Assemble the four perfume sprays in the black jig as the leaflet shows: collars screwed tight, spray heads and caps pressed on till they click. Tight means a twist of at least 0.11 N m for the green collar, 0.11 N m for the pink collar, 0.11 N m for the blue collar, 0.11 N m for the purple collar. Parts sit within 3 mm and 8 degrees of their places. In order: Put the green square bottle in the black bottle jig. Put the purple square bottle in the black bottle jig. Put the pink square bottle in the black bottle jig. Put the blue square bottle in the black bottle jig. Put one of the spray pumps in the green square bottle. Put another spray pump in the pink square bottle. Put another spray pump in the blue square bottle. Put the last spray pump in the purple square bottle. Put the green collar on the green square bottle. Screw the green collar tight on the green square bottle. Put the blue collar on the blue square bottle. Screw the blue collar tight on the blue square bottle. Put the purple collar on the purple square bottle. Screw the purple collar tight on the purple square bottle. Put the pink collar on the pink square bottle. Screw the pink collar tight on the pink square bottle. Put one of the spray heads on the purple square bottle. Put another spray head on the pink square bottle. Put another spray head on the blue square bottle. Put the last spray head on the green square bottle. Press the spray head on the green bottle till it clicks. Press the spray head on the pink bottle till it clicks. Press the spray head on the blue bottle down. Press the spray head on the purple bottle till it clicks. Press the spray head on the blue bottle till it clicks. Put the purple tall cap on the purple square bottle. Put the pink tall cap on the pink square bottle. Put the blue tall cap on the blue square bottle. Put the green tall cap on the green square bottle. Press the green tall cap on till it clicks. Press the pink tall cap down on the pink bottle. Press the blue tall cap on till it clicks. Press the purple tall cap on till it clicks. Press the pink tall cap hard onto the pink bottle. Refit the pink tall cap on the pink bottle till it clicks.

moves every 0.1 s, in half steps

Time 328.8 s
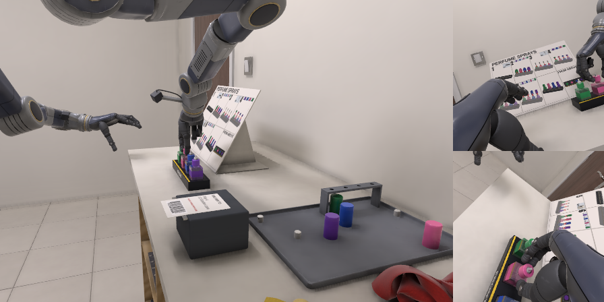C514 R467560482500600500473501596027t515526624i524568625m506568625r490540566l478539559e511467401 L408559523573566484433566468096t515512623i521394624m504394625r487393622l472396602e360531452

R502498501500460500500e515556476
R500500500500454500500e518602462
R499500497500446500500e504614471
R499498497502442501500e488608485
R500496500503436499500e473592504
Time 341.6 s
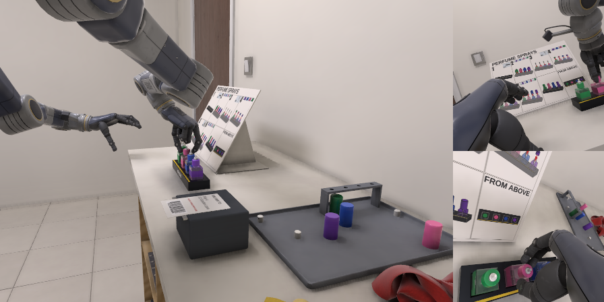C514 R467561483500600500596500472024t515527624i524566625m507567625r490543556l478541551e476508421 L408559523573566484433566467096t515512623i521394624m504394625r487393622l472396602e360530452

R499498497500480500500m500501500r500498506l501498505
R499498497500454500500t500498501r500499504l500499504
R502498496500424500500r500497504e560502464
R502498496500402500500r500498504l500500502
R500498496500392500500e584494436
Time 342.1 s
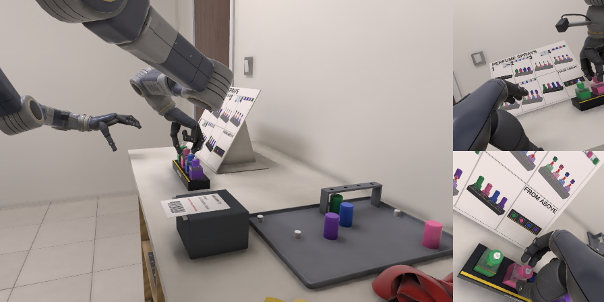C514 R467560483500600500597500525027t514525624i524568625m507568625r490539562l478540556e488509413 L407559523573566484433566467096t515512623i521394624m504394625r487393622l472396602e360531452

R500498496502388501500
R500498496500388500500r500500502l500500502e579480422
R500498496500390500500r500501501
R499498497501396503500r500501501e559464436
R501498498501404503500l501499501e548448455
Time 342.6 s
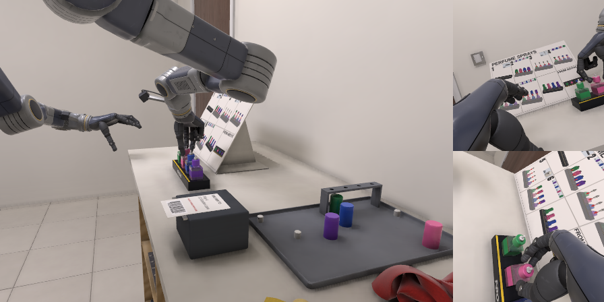C514 R467561482500600499520501598028t514525625i524568625m507568625r490540565l478540559e508503394 L408559523573566484433566468096t515512623i521394624m504394625r487393622l472396602e360530452

R503496499502414501500e537438477
R503496499502428501500
R504498500501436503500
R504498502499438502500
R504496502500438500500
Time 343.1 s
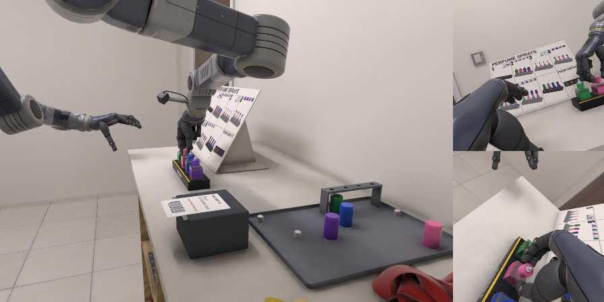C514 R468561482501600499461501592028t514525625i524568625m507568625r490540566l479539559e513492391 L408559523573566484433566468096t515512623i521394624m504394625r487393622l472396602e360530452

R500496500502436501500
R500498500502434501500
R500498500500428500500e468540535
R500498500500414500500e454536557
R501500498500408500500
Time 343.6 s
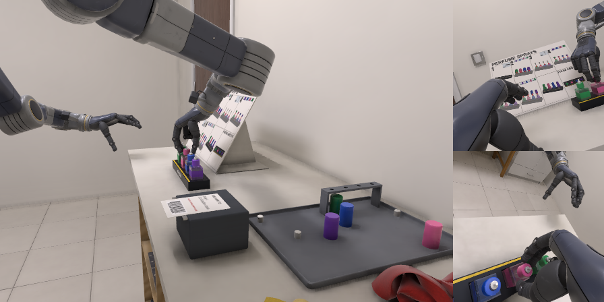C514 R468560483500600500408500540028t514525625i524568625m507568625r490540566l479539559e507500398 L408559523573566484433566468096t515512623i521394624m504394625r487393622l472396602e360531452

R499500497500422500500
R498498499500442500500t501506500i499496501m500496501
R499498497501468498500
Rt500505500i500495500m500495500
R502500496i500498499m500498499
